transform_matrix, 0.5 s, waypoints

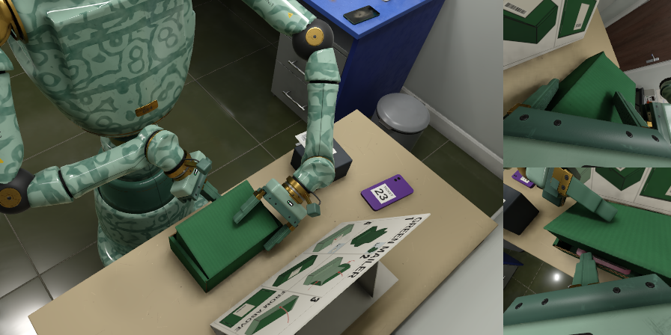R 397 28 884, 53 40 -75, 59 -80 -1, 0. L 512 48 875, 1 -88 -48, -66 -37 66, 101. Base. Camera 820 -301 1761, -41 42 -81, 63 77 8
right matrix: 0.609 0.593 0.526 0.397 0.442 -0.805 0.396 0.028 0.658 -0.008 -0.753 0.884; gripper: 0.000
left matrix: 0.753 -0.658 0.012 0.512 -0.310 -0.371 -0.875 0.048 0.581 0.655 -0.483 0.875; gripper: 0.101
base: 0.000 0.000 0.000

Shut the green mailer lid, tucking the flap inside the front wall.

right matrix: 0.603 0.586 0.541 0.377 0.432 -0.810 0.397 0.015 0.671 -0.006 -0.742 0.909
left matrix: 0.742 -0.670 0.011 0.509 -0.325 -0.375 -0.868 0.050 0.586 0.641 -0.496 0.861; gripper: 0.100
